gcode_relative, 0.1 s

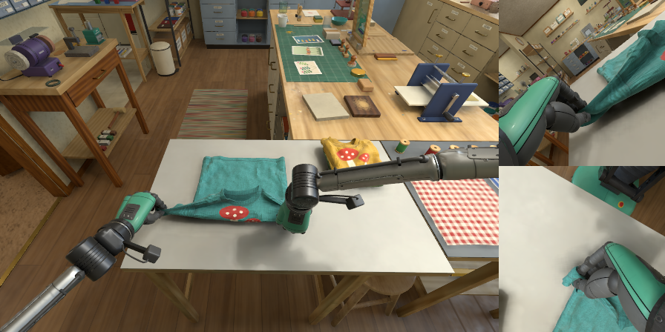R 436 -139 907, 75 -18 -64, -62 16 -77, 0, tips 15 40 125, 21 53 126, 4 49 127, -13 47 122, -28 48 109. L 435 244 907, 48 -9 -88, -87 13 -48, 0, tips 16 -40 124, 22 -52 126, 4 -46 124, -13 -47 122, -28 -49 109. Base. Head 0 46. Camera 87 0 1453, 69 0 -73, 0 -100 0

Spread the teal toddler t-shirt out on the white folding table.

T1 G91 G1 X-0.6 Y0.1 Z-1.0
T2 G91 G1 X-1.1 Y-0.7 Z-1.5 A0.0 B-0.3 C0.0 S0.0
